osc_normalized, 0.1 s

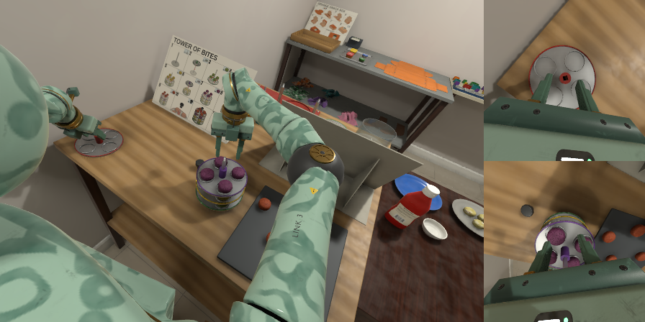R 575 -51 139, -8 -3 -100, 33 -94 0, 50. L 525 417 46, 48 13 -87, 24 -97 -1, 46. Base. Camera 98 -188 605, 70 13 -70, 34 -93 16

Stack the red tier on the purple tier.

[-0.019, -0.126, -0.006, 0.000, -0.010, 0.000, 0.11, 0.018, 0.004, -0.031, 0.000, 0.000, 0.000, 0.17, 0.000, 0.000, 0.000]
